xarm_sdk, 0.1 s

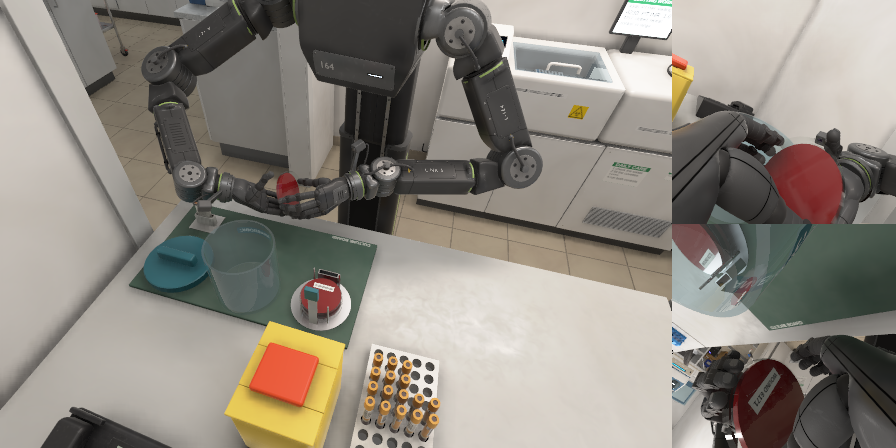R 389 -40 165, -35 85 39, -25 32 -91, 81, tips 13 -21 98, 18 99 98, 3 100 100, -11 100 96, -23 97 79. L 384 -25 171, 15 -96 -22, -98 -11 -18, 81, tips 12 10 103, 18 -89 104, 3 -87 105, -10 -84 102, -23 -82 88. Base. Camera 912 297 711, -64 -27 -72, -40 91 2
right.set_servo_cartesian([388.6, -40.3, 165.3, -66.9, 5.9, 25.1])
right.set_gripper_position(850)
right.move_thumb(12.8, -20.8, 97.6)
right.move_index(17.7, 99.2, 98.0)
right.move_middle(3.5, 100.0, 99.5)
right.move_ring(-10.6, 99.8, 96.2)
right.move_little(-23.4, 96.8, 79.0)
left.set_servo_cartesian([383.7, -25.1, 171.4, -139.8, -73.4, -122.8])
left.set_gripper_position(850)
left.move_thumb(11.8, 9.8, 103.4)
left.move_index(18.1, -88.9, 104.3)
left.move_middle(3.3, -86.7, 105.3)
left.move_ring(-10.5, -83.7, 102.3)
left.move_little(-23.1, -82.2, 88.2)
base.move(0.0, 0.0, 0.0)

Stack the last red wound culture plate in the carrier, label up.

right.set_servo_cartesian([387.9, -35.9, 167.2, -66.9, 5.8, 25.0])
right.move_thumb(12.7, -21.2, 97.9)
right.move_index(17.7, 99.3, 98.3)
right.move_middle(3.5, 99.7, 99.2)
right.move_ring(-10.6, 100.6, 95.8)
right.move_little(-23.6, 97.4, 78.4)
left.set_servo_cartesian([383.8, -24.7, 170.9, -139.7, -73.4, -122.9])
left.set_gripper_position(733)
left.move_thumb(11.4, -8.9, 107.6)
left.move_index(17.2, -79.9, 107.0)
left.move_middle(3.5, -79.3, 105.3)
left.move_ring(-10.5, -80.6, 103.1)
